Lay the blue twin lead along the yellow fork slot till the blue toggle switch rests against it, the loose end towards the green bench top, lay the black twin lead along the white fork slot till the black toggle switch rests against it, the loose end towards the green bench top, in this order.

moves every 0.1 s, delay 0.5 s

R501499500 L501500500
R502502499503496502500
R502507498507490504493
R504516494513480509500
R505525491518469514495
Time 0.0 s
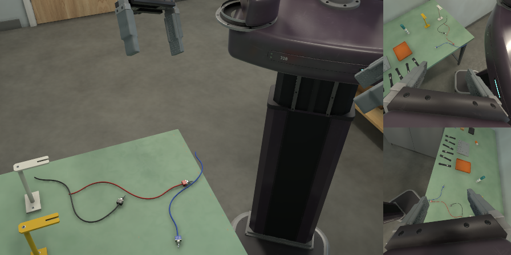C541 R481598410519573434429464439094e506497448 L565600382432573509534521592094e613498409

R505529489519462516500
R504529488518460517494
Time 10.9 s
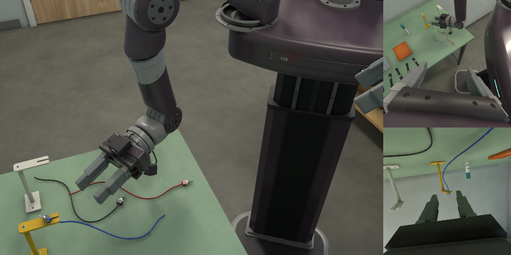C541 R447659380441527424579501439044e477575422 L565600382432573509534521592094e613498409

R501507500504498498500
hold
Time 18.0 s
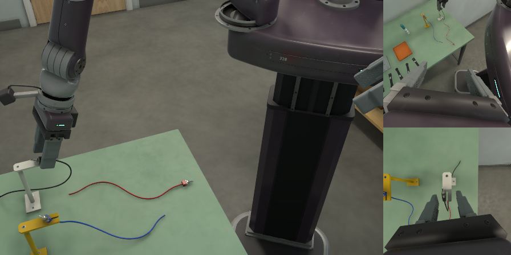C541 R419656399468592480447500585044e467540422 L565600382432573509534521592094e613498409

R496496491
R498498493
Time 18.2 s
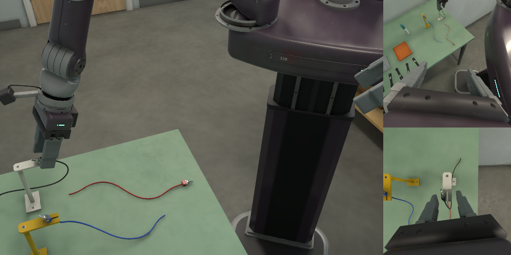C541 R419656399467592480447500585044e467540422 L565600382432573509534521592094e613498409

R499498496
hold
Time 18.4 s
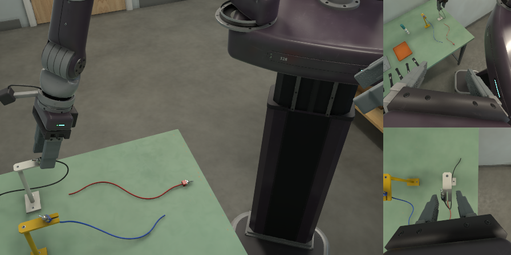C541 R419656399467592480447500585044e467540422 L565600382432573509534521592094e613498409

hold
R501499501500500500488
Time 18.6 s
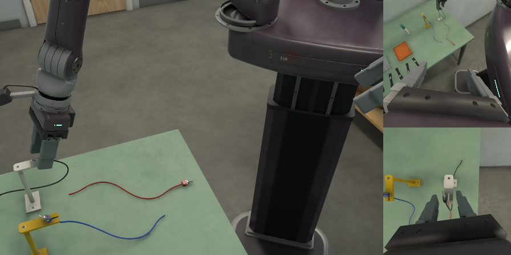C541 R418655397468592479445500584040e465539421 L565600382432573509534521592094e613498409

hold
hold
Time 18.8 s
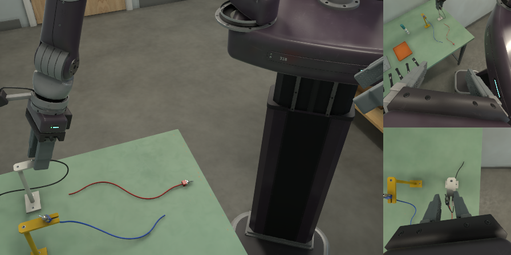C541 R417655395468593479445500584032e464539420 L565600382432573509534521592094e613498409

hold
R501498501500500500480
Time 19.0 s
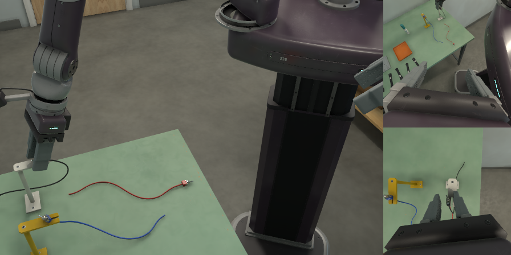C541 R417655395468593479445500584032e464539420 L565600382432573509534521592094e613498409

hold
hold
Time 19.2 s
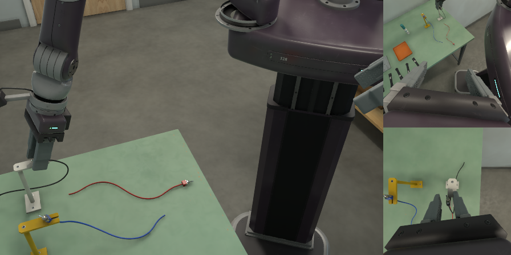C541 R417655395468593479445500584019e464539420 L565600382432573509534521592094e613498409

hold
hold
